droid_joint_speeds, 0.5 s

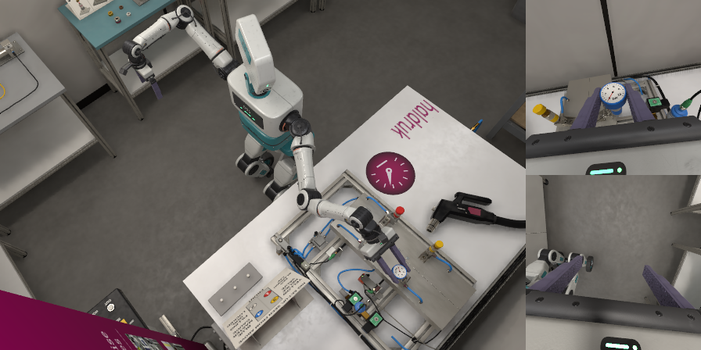R joints -6 124 20 93 -55 98 -167, 379 -441 263, 0 0 -100, 0 -100 0, 128. L joints 76 49 45 70 136 80 -7, 229 918 319, 1 83 -55, 100 -2 -2, 49. Torso joints 315. Base. Camera 723 865 1740, -26 -36 -90, -74 67 -6

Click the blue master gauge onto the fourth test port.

[0.00, 0.00, 0.00, 0.00, 0.00, 0.00, 0.00, 0.00, 0.10, 0.20, 0.03, -0.23, 0.08, -0.16, -0.06, 0.70, 0.001, 0.000, 0.000, 0.000]
